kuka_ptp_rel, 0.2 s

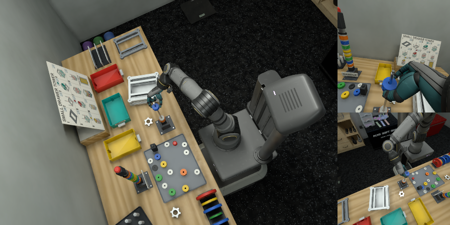R joints 17 16 -58 113 67 73 -69, 326 -272 1040, 22 50 -84, 92 -40 0, 21, tips 13 16 104, 13 61 105, 6 38 53. Torso joints 556. Base. Camera 290 330 2268, -1 -40 -92, -91 38 -16

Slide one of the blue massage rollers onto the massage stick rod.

PTP_REL {A1 4.52, A2 7.25, A3 4.46, A4 2.41, A5 7.17, A6 -0.54, A7 -8.68}
GRIP(5.1)
